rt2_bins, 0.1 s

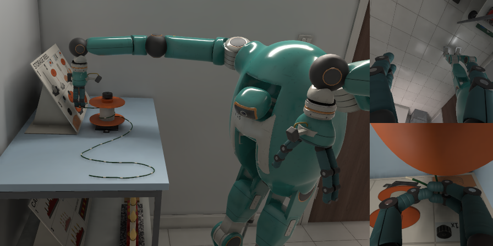R 546 -530 76, -1 0 -100, 41 91 0, 0, tips 0 -6 129, 12 2 130, -12 2 130. L 314 364 190, 1 0 -100, 0 -100 0, 126, tips 0 75 145, 12 -74 147, -12 -74 147. Base. Camera 897 756 554, -52 -77 -37, -85 52 9

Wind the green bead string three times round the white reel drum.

0 135 143 129 128 128 128 254 128 128 128 128 128 128 128 128 128 128 128 128 128 128 128 0 128 128 128 128 128 128 128 128 128 128 128 128
